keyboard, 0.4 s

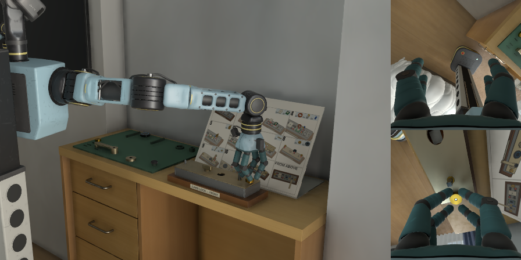R 165 530 1377, 0 100 0, 84 0 54, 8, tips 19 -13 131, 19 12 131, -19 12 131, -19 -12 131. L -719 356 1912, 0 100 0, 100 0 -8, 112, tips 19 66 131, 19 -66 131, -19 -66 131, -19 66 131. Base. Camera 613, 0 27 96, 100 0 0

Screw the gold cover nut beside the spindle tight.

R> d1 r3 q12
